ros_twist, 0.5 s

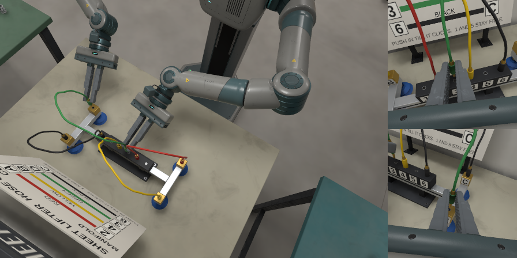R 739 -196 154, 83 29 -48, 34 -94 0, 12. L 807 17 159, 87 -10 -49, -12 -99 0, 12. Base. Camera 962 258 949, -38 -11 -92, -51 85 11

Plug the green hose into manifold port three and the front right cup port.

right_twist: {linear: {x: -0.001, y: -0.001, z: -0.001}, angular: {x: 0.00, y: 0.00, z: 0.00}}
right_gripper: {position: 0.000}
left_twist: {linear: {x: 0.000, y: 0.001, z: -0.001}, angular: {x: 0.00, y: 0.00, z: 0.00}}
left_gripper: {position: 0.000}
cmd_vel: {linear: {x: 0.000, y: 0.000}, angular: {z: 0.000}}
